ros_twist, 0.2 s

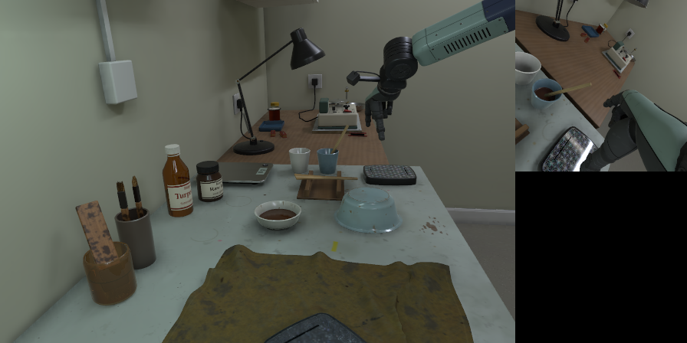R 642 -148 139, 6 -9 -99, 85 -51 10, 71, tips 15 -12 123, 15 105 124, 6 44 74, -10 40 66, -22 39 60. Camera -38 663 384, 80 -49 -33, -54 -84 -6

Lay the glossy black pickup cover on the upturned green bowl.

twist: {linear: {x: -0.092, y: -0.037, z: -0.135}, angular: {x: 0.47, y: -0.20, z: -0.39}}
gripper: {position: 0.071}
thumb: {thumb_x: 0.000, thumb_y: 0.000, thumb_z: 0.000}
index: {index_x: 0.000, index_y: 0.000, index_z: 0.000}
middle: {middle_x: 0.000, middle_y: 0.000, middle_z: 0.000}
ring: {ring_x: 0.000, ring_y: 0.000, ring_z: 0.000}
little: {little_x: 0.000, little_y: 0.000, little_z: 0.000}
